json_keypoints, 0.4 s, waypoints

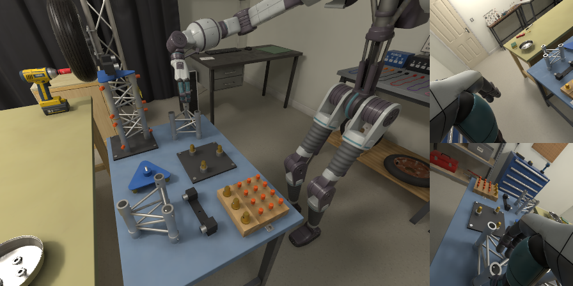R 600 -393 883, 0 0 -100, 25 97 0, 44, tips 22 25 153, 34 90 154, 9 90 154. L 400 533 1129, 0 0 -100, -100 0 0, 119, tips 21 13 152, 30 -130 154, 6 -130 154. Base. Camera 797 528 1283, -29 -75 -60, -93 36 -1
{"right": {"points": [600.4, -393.0, 1002.8, 592.3, -424.2, 882.8, 608.3, -361.9, 882.7], "thumb": [21.7, 25.4, 153.1], "index": [33.7, 89.9, 154.3], "middle": [8.8, 90.4, 154.3]}, "left": {"points": [399.5, 533.2, 1249.0, 330.4, 533.1, 1128.8, 469.4, 532.9, 1129.2], "thumb": [21.4, 13.5, 151.9], "index": [29.9, -129.6, 153.6], "middle": [5.8, -130.1, 154.5]}, "base": [0.0, 0.0, 0.000]}

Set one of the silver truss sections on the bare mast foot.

{"right": {"points": [600.0, -393.6, 960.4, 590.8, -424.6, 840.5, 610.3, -363.1, 840.4], "thumb": [21.8, 24.9, 153.4], "index": [33.1, 89.8, 154.5], "middle": [8.8, 90.6, 154.3]}, "left": {"points": [399.8, 533.4, 1248.6, 330.6, 533.2, 1128.5, 469.6, 533.1, 1128.8]}}
